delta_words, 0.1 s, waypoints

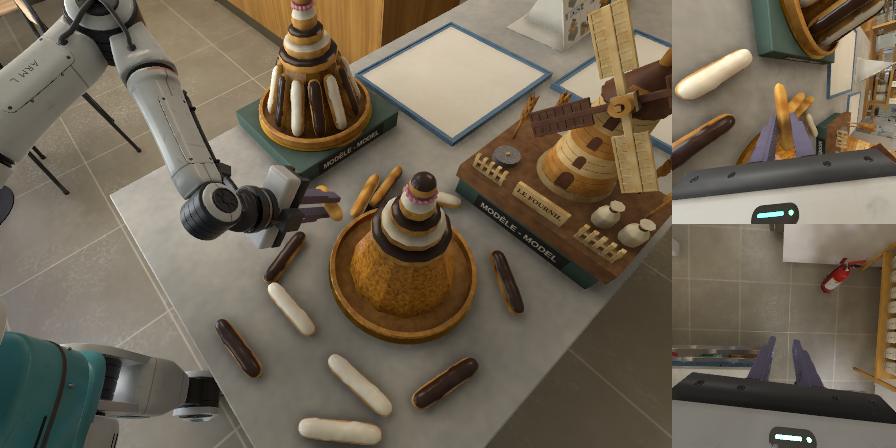R 9 293 -359, 14 97 -21, -84 0 -55, 32. L -39 536 383, 54 67 50, 47 -74 48, 23. Base. Camera 608, -4 84 53, 100 5 0

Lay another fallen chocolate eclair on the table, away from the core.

R right 0 L left 5 up 4 near 2 tipaway 1 ccw 1 close 3 B500500500
